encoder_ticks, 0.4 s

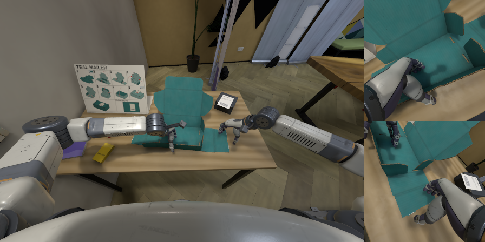R joints 42 66 -61 113 72 -53 10, 457 -243 838, -21 5 -98, 81 57 -14, 76, tips 15 1 124, 21 92 125, 4 92 125, -13 93 121, -27 94 107. L joints 65 36 -93 114 47 -70 87, 435 45 815, -32 -19 -93, -95 5 31, 90, tips 15 6 124, 21 -98 125, 4 -99 125, -12 -99 121, -27 -98 106. Torso joints 696. Base. Head 0 52. Camera 121 0 1400, 62 0 -79, 0 -100 0
2529,2799,1353,3330,2865,1447,2163,76,15,1,124,21,92,125,4,92,125,-13,93,121,-27,94,107,2788,2460,992,3349,2580,1254,3038,90,15,6,124,21,-98,125,4,-99,125,-12,-99,121,-27,-98,106,696,0,0,2048,2048,2639

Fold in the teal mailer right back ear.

2576,2802,1344,3282,2953,1344,1923,76,15,1,124,21,92,125,4,93,125,-13,94,121,-27,95,108,2778,2456,987,3319,2619,1272,3014,93,15,4,125,21,-98,125,2,-109,125,-13,-99,121,-28,-99,106,694,0,0,2048,2049,2639
